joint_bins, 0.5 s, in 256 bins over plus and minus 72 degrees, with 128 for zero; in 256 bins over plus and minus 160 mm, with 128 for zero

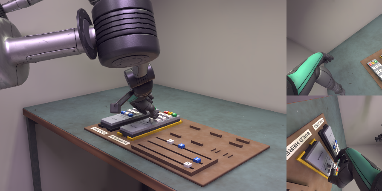R joints 121 48 -126 102 76 -16 -27, 625 -133 54, 62 -10 -78, 17 99 1, 11, tips 18 28 106, 18 66 108, 6 44 74, -10 40 65, -21 39 59. L joints 116 24 -80 61 71 -80 37, 701 125 280, 0 0 -100, -100 0 0, 96, tips 15 12 123, 21 -106 124, 4 -106 125, -13 -107 122, -28 -104 102. Torso joints 180. Base. Camera -55 -800 378, 67 69 -26, 71 -70 -1

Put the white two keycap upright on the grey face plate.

122 129 135 130 106 122 149 31 128 128 128 128 128 128 128 128 128 128 128 128 128 128 128 128 128 128 128 128 128 128 255 128 128 128 128 128 128 128 128 128 128 128 128 128 128 128 128 128 128 128
